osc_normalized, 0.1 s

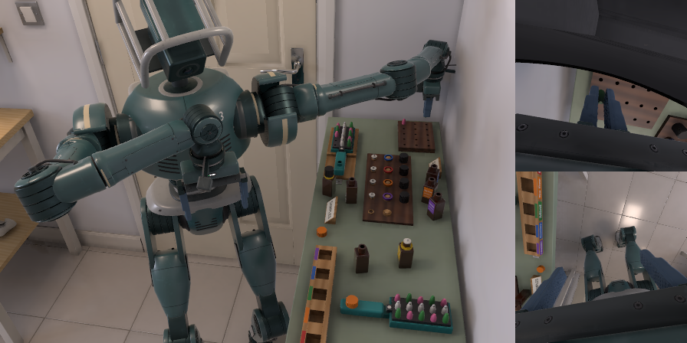R 287 20 242, 0 0 -100, 0 -100 0, 110. L -154 760 67, -1 1 -100, 91 -42 -1, 10. Base. Camera 1098 -28 952, -78 14 -61, 23 97 -7

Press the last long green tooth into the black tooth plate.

[0.000, 0.000, 0.000, 0.000, 0.000, 0.000, -1.00, 0.000, -0.122, 0.020, 0.000, 0.000, 0.000, 0.89, 0.000, 0.000, 0.000]
